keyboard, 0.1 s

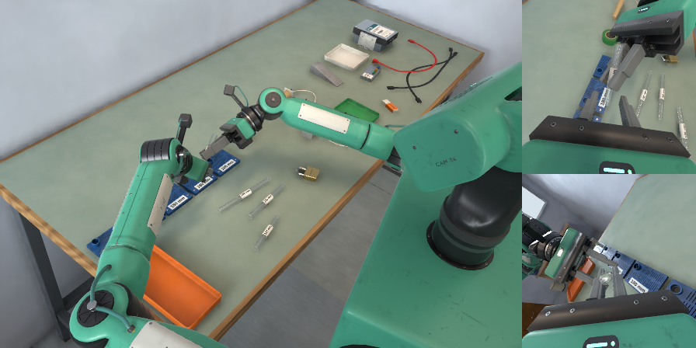R -57 791 901, -74 41 -54, -25 58 78, 13. L -69 813 872, 32 71 63, 89 0 -46, 40. Camera 900, 7 68 73, 100 -10 0

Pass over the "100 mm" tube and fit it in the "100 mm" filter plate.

R> x13 L> a3 r5 s5
